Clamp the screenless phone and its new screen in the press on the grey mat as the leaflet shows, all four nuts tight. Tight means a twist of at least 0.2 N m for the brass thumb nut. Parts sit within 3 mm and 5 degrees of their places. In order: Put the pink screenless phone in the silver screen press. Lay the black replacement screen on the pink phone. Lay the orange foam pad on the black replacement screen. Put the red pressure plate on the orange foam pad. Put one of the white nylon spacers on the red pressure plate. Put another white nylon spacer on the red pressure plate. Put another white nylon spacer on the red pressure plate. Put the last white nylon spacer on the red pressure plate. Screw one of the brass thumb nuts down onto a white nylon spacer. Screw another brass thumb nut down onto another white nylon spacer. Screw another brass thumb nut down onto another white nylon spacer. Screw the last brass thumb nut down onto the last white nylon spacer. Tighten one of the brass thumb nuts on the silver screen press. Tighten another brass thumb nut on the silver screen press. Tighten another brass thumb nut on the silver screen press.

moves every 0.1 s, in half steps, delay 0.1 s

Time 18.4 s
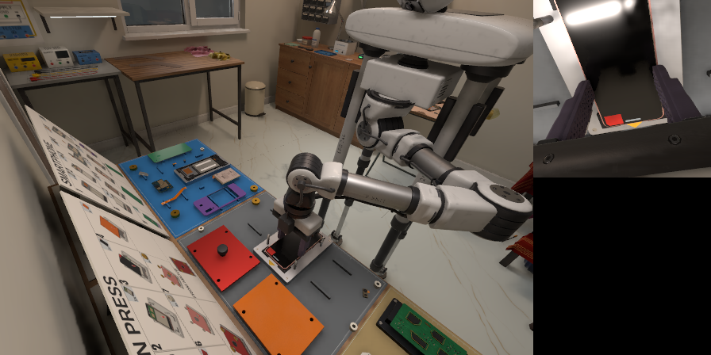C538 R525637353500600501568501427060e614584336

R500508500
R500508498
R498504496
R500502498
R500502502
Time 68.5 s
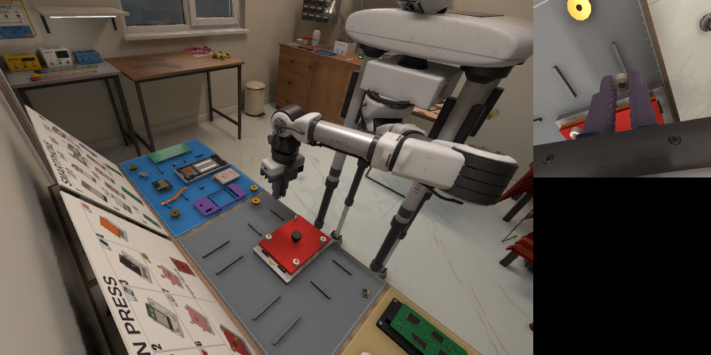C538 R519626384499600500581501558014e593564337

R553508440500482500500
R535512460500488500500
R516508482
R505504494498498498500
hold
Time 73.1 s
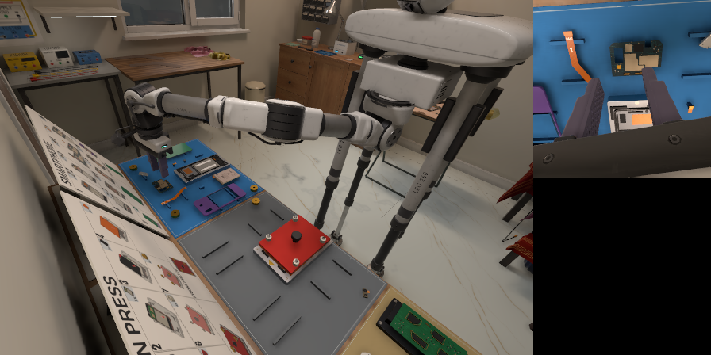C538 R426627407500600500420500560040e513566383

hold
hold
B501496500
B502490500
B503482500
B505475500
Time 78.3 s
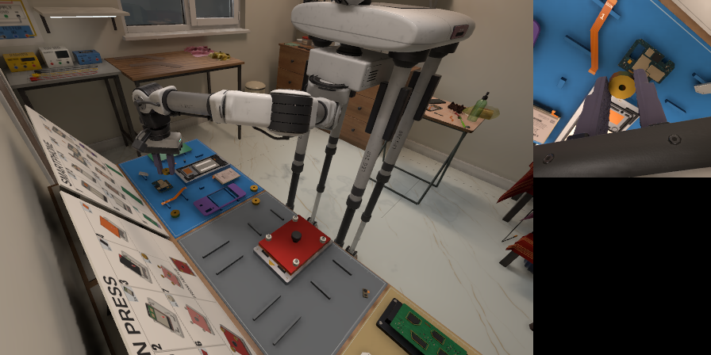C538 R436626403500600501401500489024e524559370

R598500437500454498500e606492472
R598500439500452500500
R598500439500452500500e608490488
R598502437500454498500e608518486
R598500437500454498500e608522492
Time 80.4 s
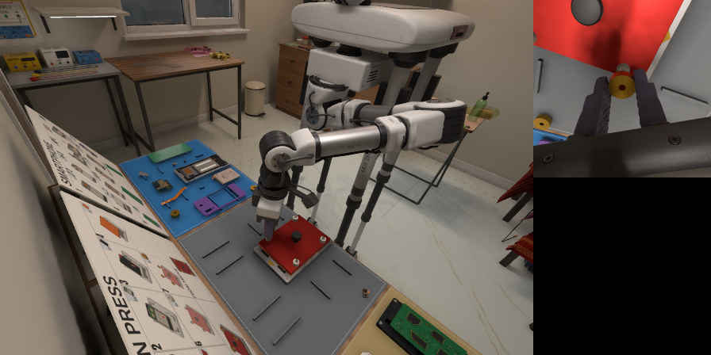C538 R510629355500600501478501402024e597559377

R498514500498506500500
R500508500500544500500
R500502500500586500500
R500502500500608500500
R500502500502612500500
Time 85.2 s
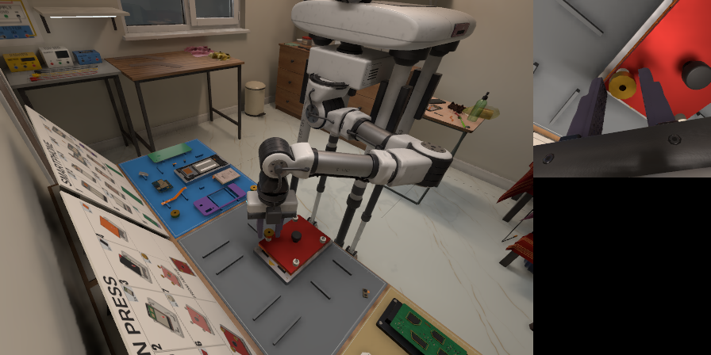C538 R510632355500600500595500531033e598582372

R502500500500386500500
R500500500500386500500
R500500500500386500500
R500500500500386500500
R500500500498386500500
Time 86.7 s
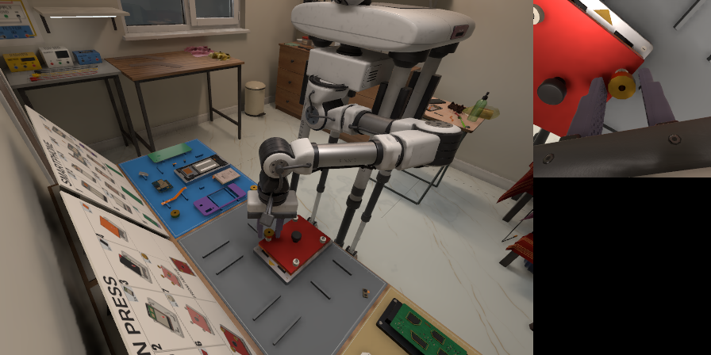C538 R510632355500600500404500472033e598568375

R500500498500386500500e498480504
R500500500500392500486
R500500500500428500500
R500500500500474500500
R500500500500536500500
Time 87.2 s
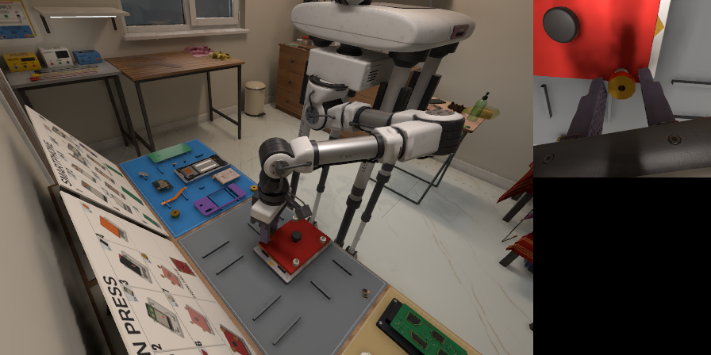C538 R510632355500600500456500410033e598564376

R500500500500586500500
R500500500500612500500
R500500500500616500500
R500500500500616500500e503530494
R500500500500614500500
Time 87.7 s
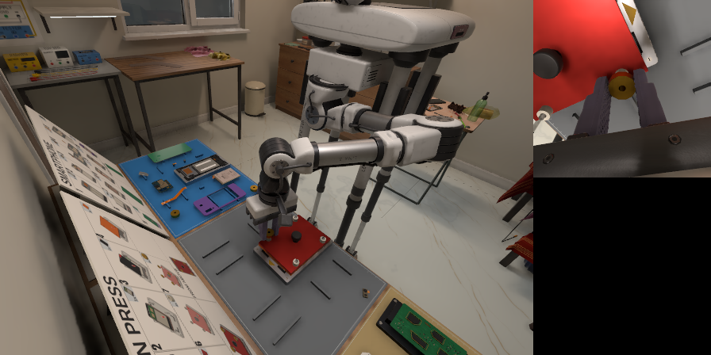C538 R510632355500600500408500461024e598568375

R500500500500614500500
R500500502500616500500
R500500502500616498500
R500500502500616498500
R500500500502614498500e500522496
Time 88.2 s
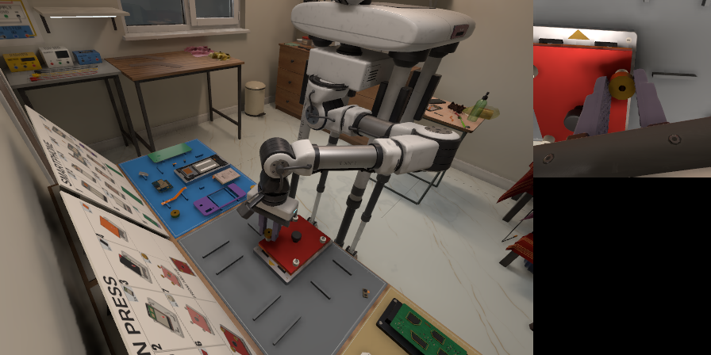C538 R510632355499600499420500560024e599573374

R500500500502614500500
R500500500500616500500
R500500500500616500500
R500500500500614500500
R500500500500614500500
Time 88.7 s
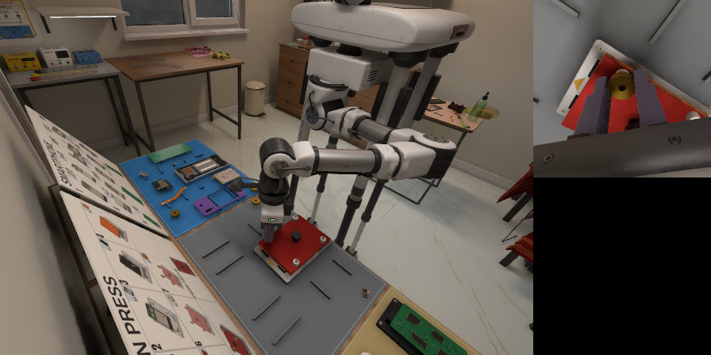C538 R510632355499600500521500598024e599579373

R500500500500616498500
R500500500500616498500
R500500500500616498500e500516498
R500500500502614500500
R500500500502614498500
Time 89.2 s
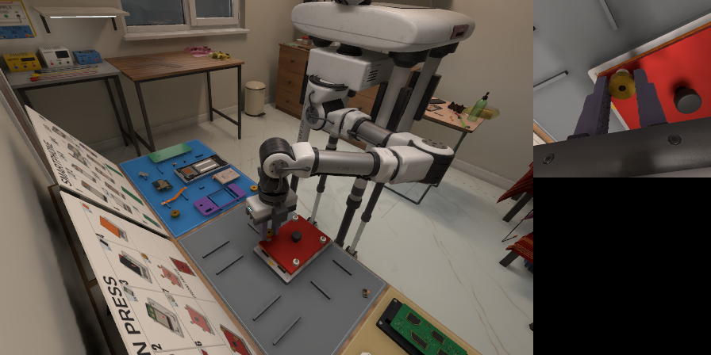C538 R510632355500600499591501541024e599582373

R500500500500616498500
R500500500500616500500
R500500500500614500500
R500500500500614500500
R498500500500608500514
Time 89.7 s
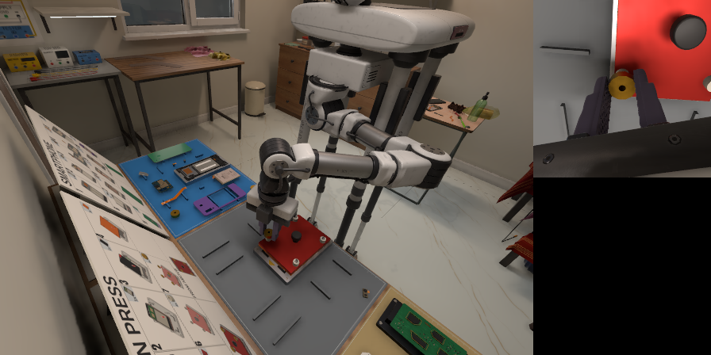C538 R510632355500600500582500442024e598584372

R498500500500574500509
R498500500500534500500
R498500500500510500500
hold
hold
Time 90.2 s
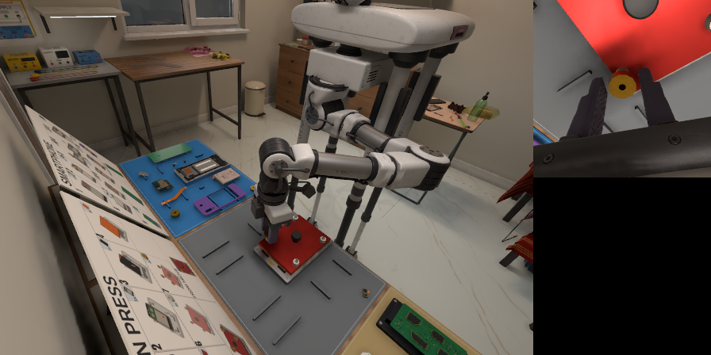C538 R510632355500600500539500408033e598585372

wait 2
R500500500500454500500e502502500
R500500500500408500500
R500500500500386500500
R500500500500386500500
R502500500500384500500
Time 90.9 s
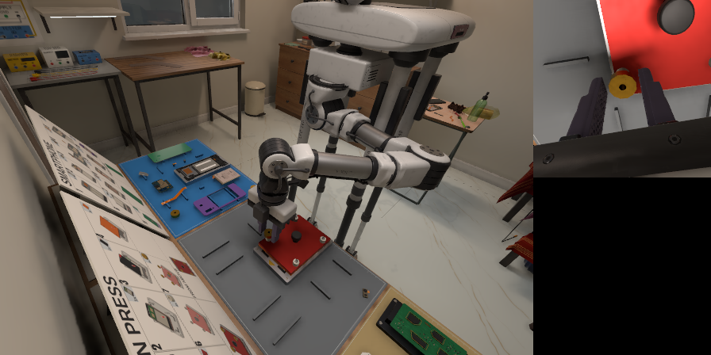C538 R510632355500600500580500440033e598585372

R502500500500384500500e504492502
R500500500498386500500
R498500500498386500500
R500500500500384502500e504492502
R500500500500384502500
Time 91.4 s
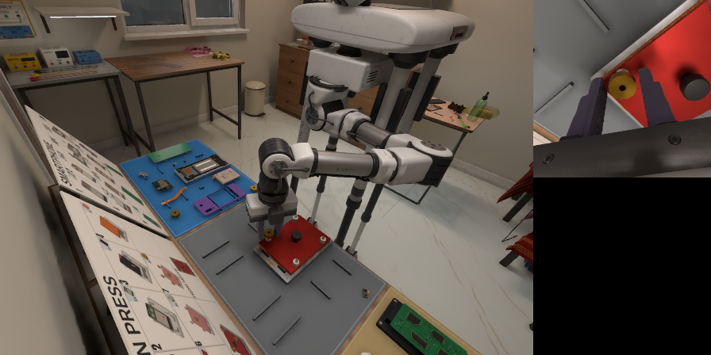C538 R510632355500600500592500539033e598581372

R500500500500386500500
R500500500500386500500
R500500500500384500500
R502500500498384500500e502488502
R500500500498386500500
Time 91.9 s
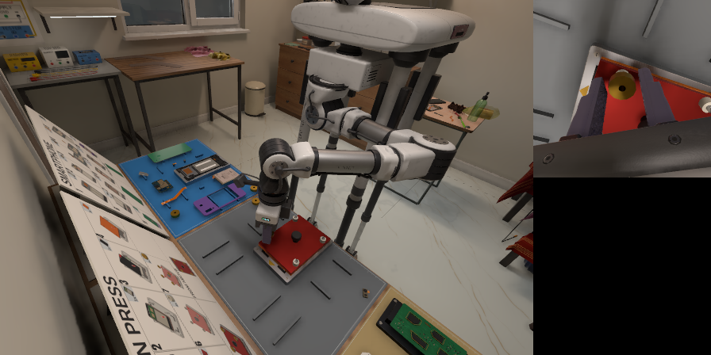C538 R510632355500600500513500599033e599578373

R500500500500386502500
R500500500500384502500
R500500500500384500500
R500500500500386500500e498486502
R500498498498386500500
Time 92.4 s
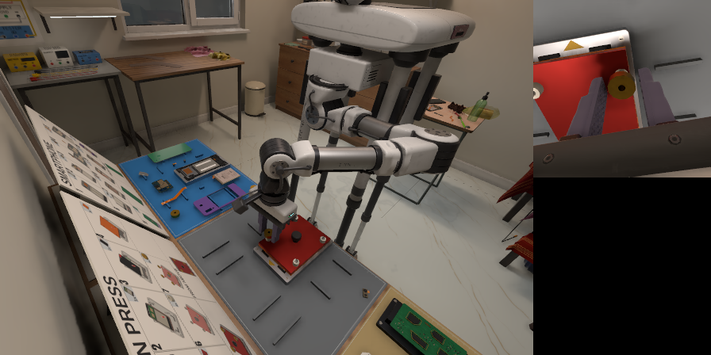C538 R510632355500600500421500561033e599574374

R500500500498386500500
R500500500500384500500
R500500500500384500500
R500500500500384502500e500482504
R500500500498386502500
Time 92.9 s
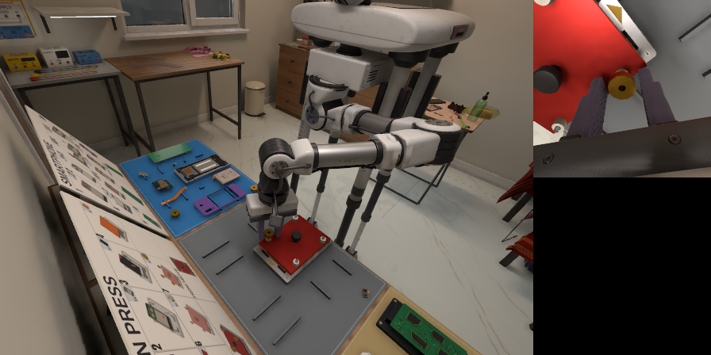C538 R510632355500600500407500463033e598568375

R500500500500392500486
R500500500500428500500
R500498500500474500500
R500500500500536500500
R500500500500586500500
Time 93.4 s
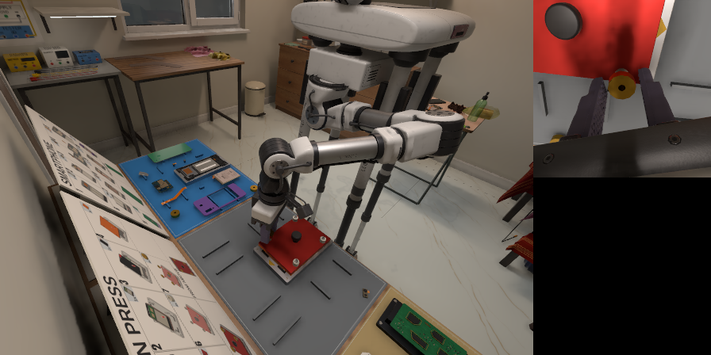C538 R510632355500600500453500412026e598565375

R500500500500610500500e505532494
R500500500500616500500
R500500500500616500500
R500500500500616498500
R500502500500614498500
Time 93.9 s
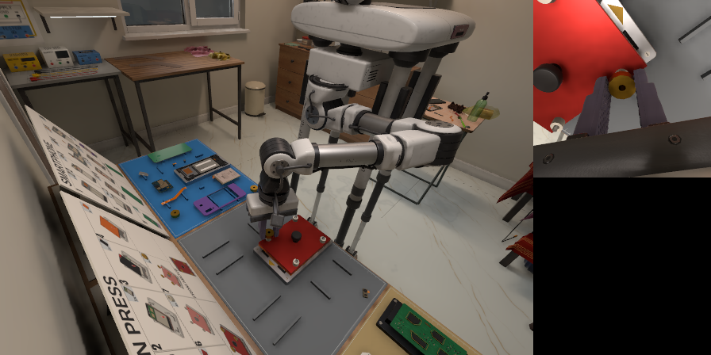C538 R510632355499600500402499481025e599570374

R500502500500614498500
R500502500500616498500
R500502500502616498500e502524496
R500502500502616500500
R500502500500614500500
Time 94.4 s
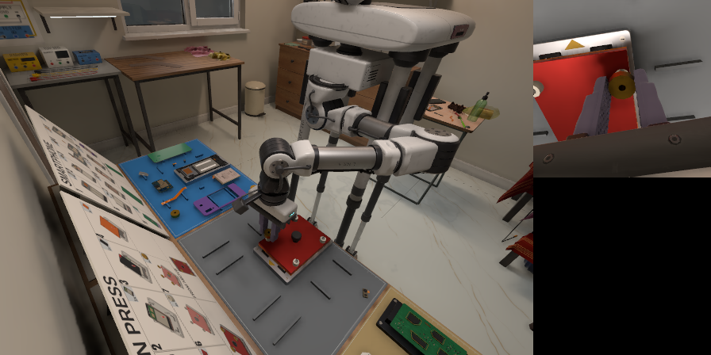C538 R510632355500600500442500581025e599576373

R500502500500614500500
R500502500500616500500
R500502500500616500500
R500502500500614498500
R500502500500614498500e494518495
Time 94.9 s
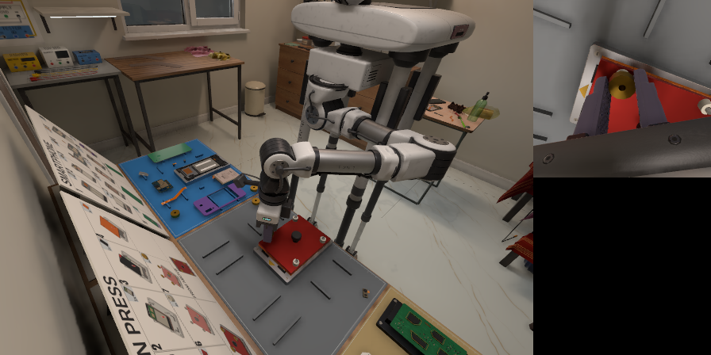C538 R510632355499600500531500595025e599579373

R500502500500616498500
R500502500502616500500
R500502500502616498500
R500502500502614498500
R500502500500614500500e500514500
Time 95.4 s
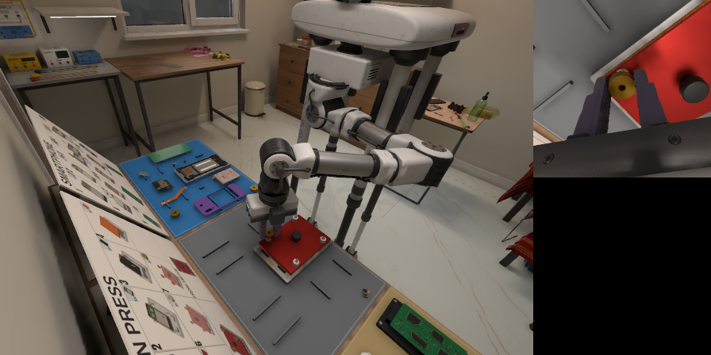C538 R510632355500600500599500511025e598583372

R500500500500616500500
R500500500500616500500
R500502500500616498500
R500502500500608500514
R500500500500572500508
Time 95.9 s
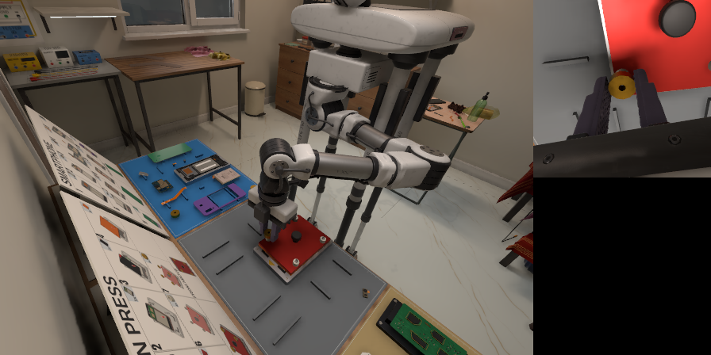C538 R510632355500600500568500426025e598585372

R500500500500534500500
hold
hold
hold
hold
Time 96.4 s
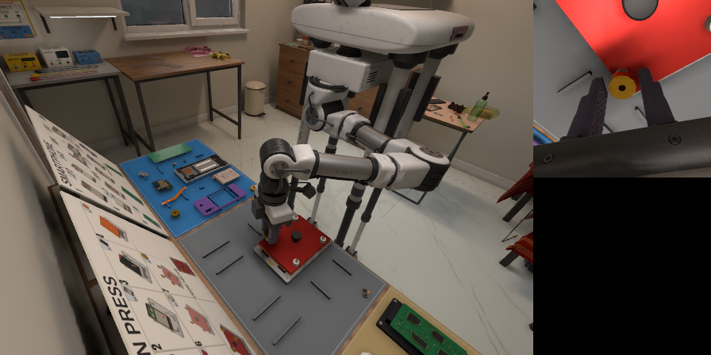C538 R510632355500600500539500408033e598586372

hold
R498500500500454500500
R500500500500408500500
R500500500500386500500
R500500500500386500500
R500500500500386500500
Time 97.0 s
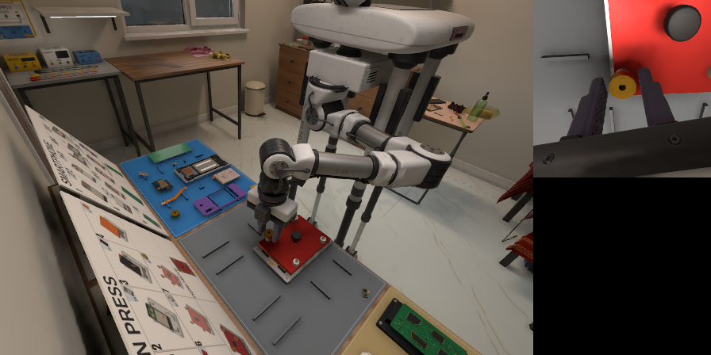C538 R510632355500600500586500449033e598584372

R500500500500384500500
R500500500500384500500
R500500500500384500500e504490502
R500500500500386500500
R500500500498386500500
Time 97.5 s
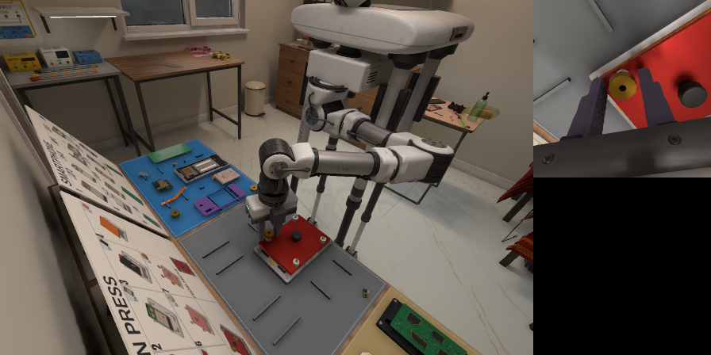C538 R510632355500600500588500548033e598581373

R500500500498386500500
R500500500500384502500e504492502
R500500500500384502500
R500500500500384500500
R502500500500386500500
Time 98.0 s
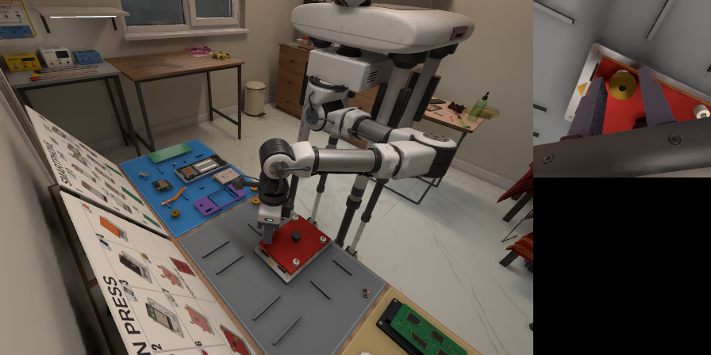C538 R510632355500600500503500600033e599577373

R500500500500386500500
R500500500498386500500
R500500500498384500500
R500500500500384502500
R500500500500386502500e502484504
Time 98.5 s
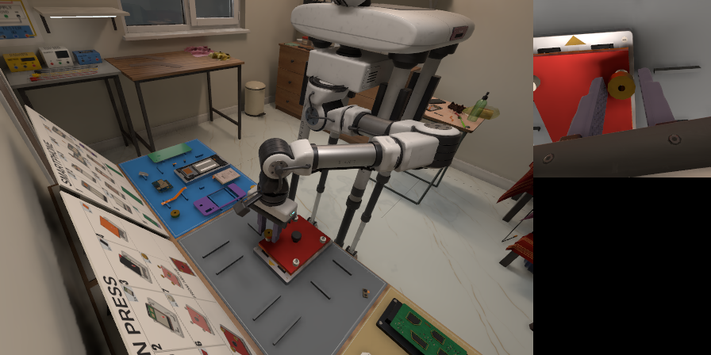C538 R510632355500600500415500553033e598571374

R500500500500386500500
R500500500500384500500
R500500500500384500500
R500500500500386500500
R500498498498386500500e495476506
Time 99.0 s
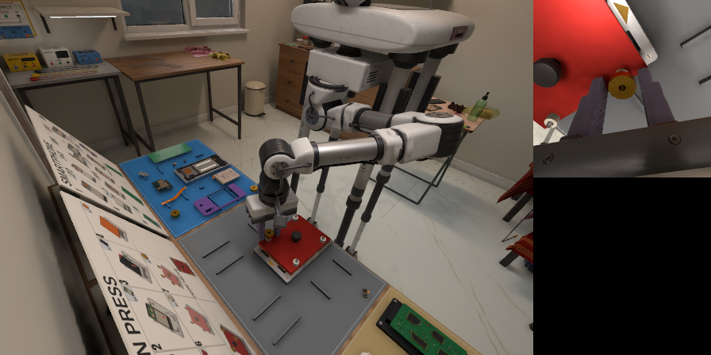C538 R510632355500600500417500445033e598564376

R500498500498392500486
R500500500500428500500
R500500500500474500500
R500500500500536500500
R500500500500586500500
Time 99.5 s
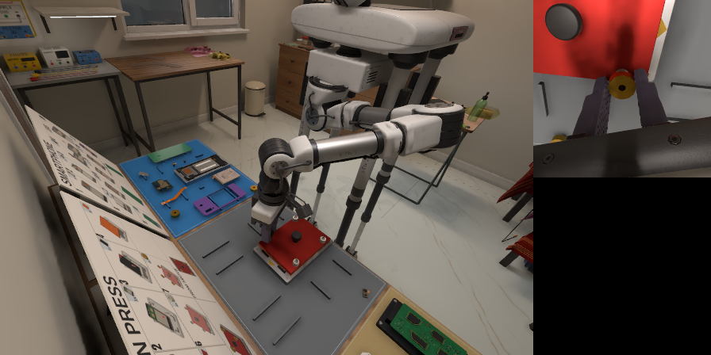C538 R510632355500600500453500412025e597560377

R500500500500610500500
R500500500502614500500
R500500500502616500500
R500500500500616500500
R500500500500616500500e503530494
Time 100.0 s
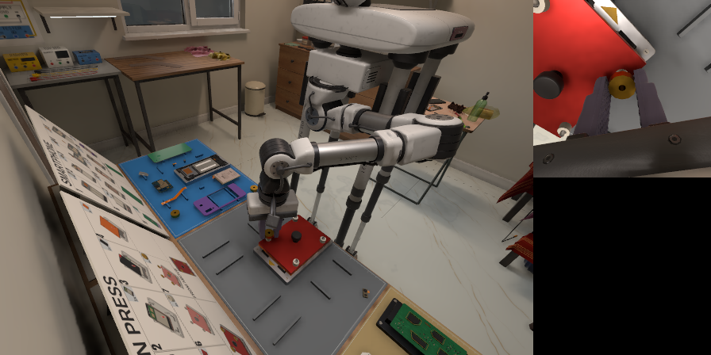C538 R510632355500600500400500501025e598568375

R500500500500614500500
R500500500500614498500
R500500500500616498500
R500500500500616500500
R500502500500614500500
